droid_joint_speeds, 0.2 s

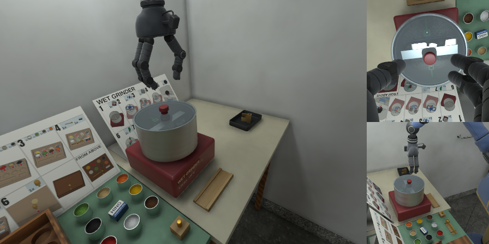R joints 140 27 -123 108 -71 39 66, 700 -132 1166, 0 -1 -100, -14 99 -1, 70, tips 0 -47 176, 15 45 178, -15 45 178. Torso joints 604. Base. Camera 233 76 1303, 75 -42 -51, -53 -84 -9

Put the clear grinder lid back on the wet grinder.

done
